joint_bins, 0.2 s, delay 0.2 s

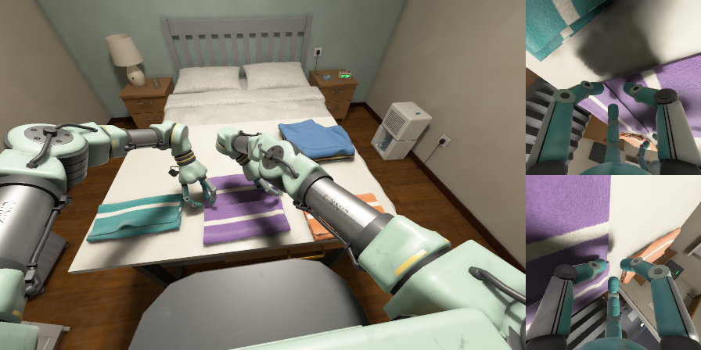R joints 79 -15 -132 22 -126 137 -76, 527 -116 871, -37 -61 -71, -36 -61 71, 24, tips 0 -20 147, 18 10 146, -18 10 146. L joints 90 19 -123 62 -74 87 6, 520 133 864, -39 -21 -90, 92 0 -39, 34, tips 0 25 146, 21 -12 146, -22 -13 147. Torso joints 399. Base. Head -8 48. Camera 106 -10 1432, 66 -9 -75, -14 -99 0

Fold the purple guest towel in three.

134 135 137 134 132 127 143 100 128 122 128 134 131 128 123 131 128 131 130 128 130 128 126 135 101 128 130 128 130 127 128 126 127 128 128 128 128 128 128 128
